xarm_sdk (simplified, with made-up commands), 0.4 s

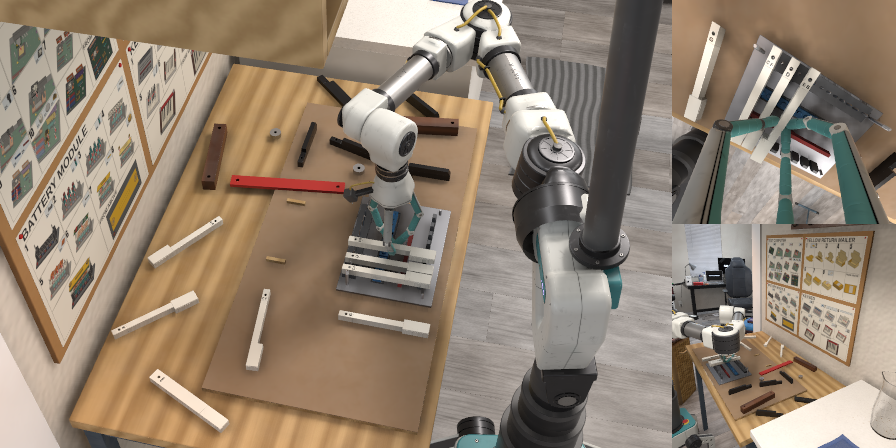R 303 -269 65, -5 4 -100, -20 -98 -2, 8, tips 0 -15 199, 6 6 197, -5 6 198. Base. Camera 367 888 1513, 3 -64 -77, -100 -3 -1
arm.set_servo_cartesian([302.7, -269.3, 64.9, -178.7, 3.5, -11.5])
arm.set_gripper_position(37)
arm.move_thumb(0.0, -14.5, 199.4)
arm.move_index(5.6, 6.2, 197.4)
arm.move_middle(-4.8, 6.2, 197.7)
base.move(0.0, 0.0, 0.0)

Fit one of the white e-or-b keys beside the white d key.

arm.set_servo_cartesian([302.8, -269.3, 54.2, -178.6, 3.4, -11.5])
arm.set_gripper_position(0)
arm.move_thumb(0.0, -2.6, 195.5)
arm.move_index(-1.1, -1.0, 194.4)
arm.move_middle(2.9, -2.0, 193.7)
base.move(0.1, -0.2, 0.0)
